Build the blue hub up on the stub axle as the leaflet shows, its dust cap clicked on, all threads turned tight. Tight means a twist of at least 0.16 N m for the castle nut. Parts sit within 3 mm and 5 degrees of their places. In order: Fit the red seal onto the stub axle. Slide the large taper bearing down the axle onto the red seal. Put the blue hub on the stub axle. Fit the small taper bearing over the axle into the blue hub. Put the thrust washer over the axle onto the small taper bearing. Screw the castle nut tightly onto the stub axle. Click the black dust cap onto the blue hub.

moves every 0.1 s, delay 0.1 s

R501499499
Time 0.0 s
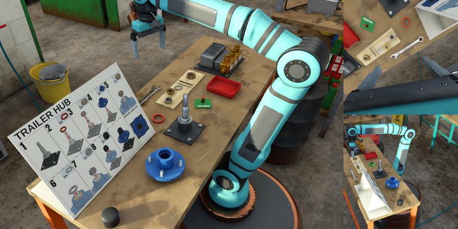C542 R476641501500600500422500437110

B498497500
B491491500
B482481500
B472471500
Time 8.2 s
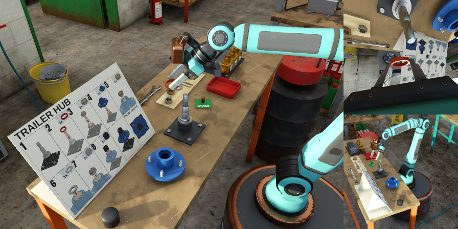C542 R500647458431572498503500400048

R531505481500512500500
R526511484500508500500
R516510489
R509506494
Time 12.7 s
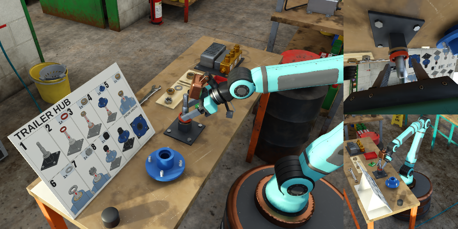C542 R509675452419558508491500400056

hold
hold
hold
R500500499500500500486
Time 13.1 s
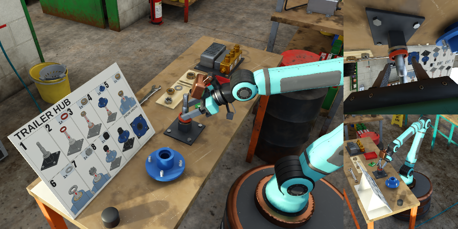C542 R508675452418556507491500400056

hold
hold
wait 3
R500503500
R500506500
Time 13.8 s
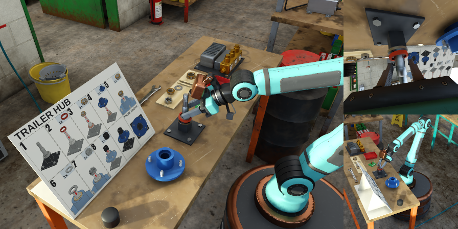C542 R508675452418556507491500400042

R500510500
R500511500
R500511500
R499511500
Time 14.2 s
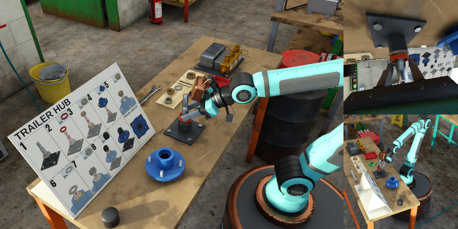C542 R508678452417556507491500400042

hold
hold
R500506499
R500506499500500499500
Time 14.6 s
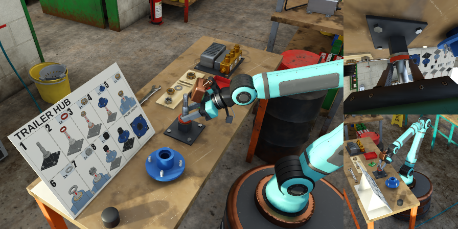C542 R508679452417555508491500400042

hold
R499506500
hold
hold
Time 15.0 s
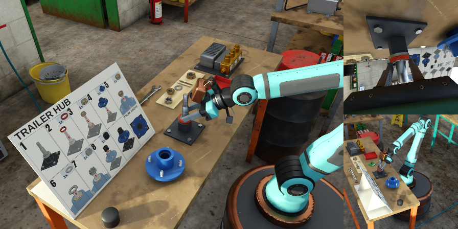C542 R509679452417555508491500400042

hold
R508492499500501498500
R517479500500503498518
R528467510500506497500
R534462524500511497500
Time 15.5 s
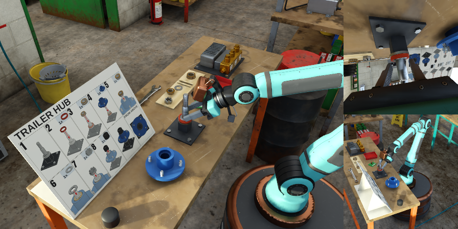C542 R514673454418556510488500401060

R531471545499515497500
R524484561499519496500
R516493572499521496500
R513498577499522495500
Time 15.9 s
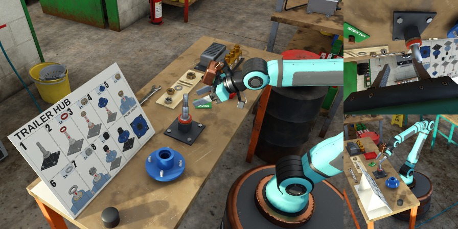C542 R521667469422559522472500404060

R512500579499523495500
R513499579498523495500
R513499579498523496500
R513500579498523496500
